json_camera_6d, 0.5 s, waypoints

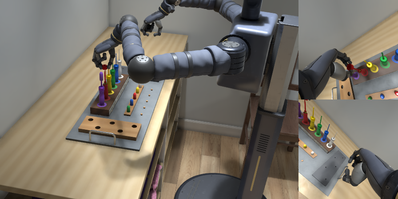R 10 -323 1825, -5 87 49, -100 -3 -4, 11, tips 17 28 106, 18 66 108, 6 44 74, -10 40 66, -21 39 59. L -191 -145 1526, -3 88 48, 100 7 -6, 17, tips 15 -31 124, 24 -64 125, 7 -62 125, -10 -42 56, -22 -42 51. Base. Camera 854, 5 -87 -50
{"right": {"position": [0.010, -0.323, 1.825], "rotation": [0.017, 0.495, -0.869, -0.999, -0.031, -0.037], "gripper": 0.011, "thumb": [0.017, 0.028, 0.106], "index": [0.018, 0.066, 0.108], "middle": [0.006, 0.044, 0.074], "ring": [-0.010, 0.040, 0.066], "little": [-0.021, 0.039, 0.059]}, "left": {"position": [-0.191, -0.145, 1.526], "rotation": [0.087, -0.473, 0.877, 0.996, 0.071, -0.061], "gripper": 0.017, "thumb": [0.015, -0.031, 0.124], "index": [0.024, -0.064, 0.125], "middle": [0.007, -0.062, 0.125], "ring": [-0.010, -0.042, 0.056], "little": [-0.022, -0.042, 0.051]}, "base": [0.000, 0.000, 0.000]}

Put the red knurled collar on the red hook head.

{"right": {"position": [0.010, -0.323, 1.826], "rotation": [0.017, 0.495, -0.869, -0.999, -0.031, -0.037], "gripper": 0.012, "thumb": [0.017, 0.028, 0.106], "index": [0.018, 0.066, 0.108], "middle": [0.006, 0.044, 0.075], "ring": [-0.010, 0.040, 0.065], "little": [-0.021, 0.039, 0.059]}, "left": {"position": [-0.192, -0.104, 1.551], "rotation": [0.128, -0.469, 0.874, 0.991, 0.091, -0.096], "gripper": 0.002, "thumb": [0.016, -0.042, 0.121], "index": [0.023, -0.059, 0.123], "middle": [0.006, -0.056, 0.123], "ring": [-0.011, -0.041, 0.057], "little": [-0.021, -0.041, 0.052]}, "base": [0.000, 0.000, 0.000]}
